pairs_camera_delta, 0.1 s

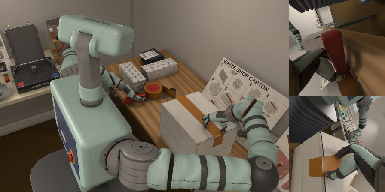R 280 127 1056, 8 59 80, -91 -29 30, 54, tips 13 6 104, 18 72 106, 3 72 105. L -16 3 1511, 80 18 58, -40 -56 73, 36, tips 11 -15 104, 17 -63 105, 3 -63 106. Base. Camera 997, 0 -77 -64

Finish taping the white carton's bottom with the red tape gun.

R: position x=+0 y=+2 z=+3 rotation rx=+0.0 ry=-0.1 rz=+0.1 grip=-3 thumb thumb_x=+2 thumb_y=+3 thumb_z=+0 index index_x=+0 index_y=+0 index_z=+0 middle middle_x=+0 middle_y=+0 middle_z=+0 | L: position x=+0 y=+0 z=+0 grip=+1 thumb thumb_x=+2 thumb_y=+0 thumb_z=+1 index index_x=+1 index_y=-1 index_z=+0 middle middle_x=+0 middle_y=-1 middle_z=+0 | base forward=+0 left=+0 turn_left=+0.0
